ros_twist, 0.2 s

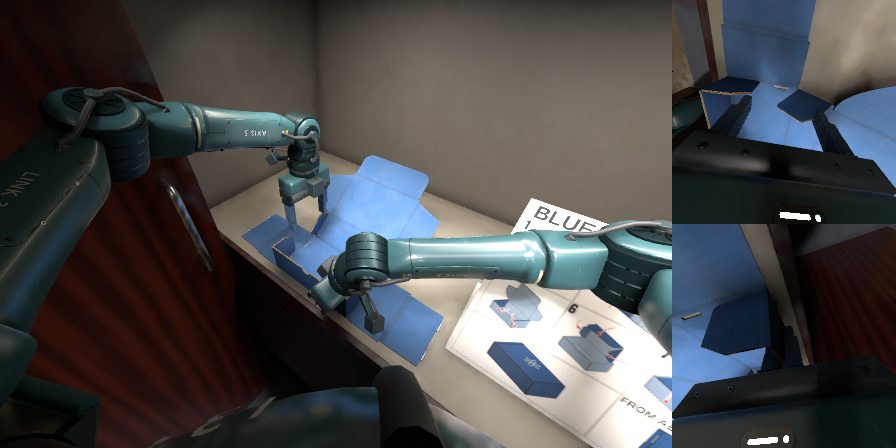R 400 96 34, 23 36 -90, -84 54 0, 4. L 572 179 90, -6 -2 -100, 85 -52 -4, 86. Base. Head 12 42. Camera 109 16 506, 73 15 -67, 20 -98 0

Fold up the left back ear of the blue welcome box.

right_twist: {linear: {x: 0.000, y: 0.000, z: 0.000}, angular: {x: 0.00, y: 0.00, z: 0.00}}
right_gripper: {position: 0.000}
left_twist: {linear: {x: -0.074, y: 0.041, z: -0.006}, angular: {x: 0.02, y: 0.03, z: 0.00}}
left_gripper: {position: 0.084}
cmd_vel: {linear: {x: 0.000, y: 0.000}, angular: {z: 0.00}}
head: {pan: 0.00, tilt: 0.00}
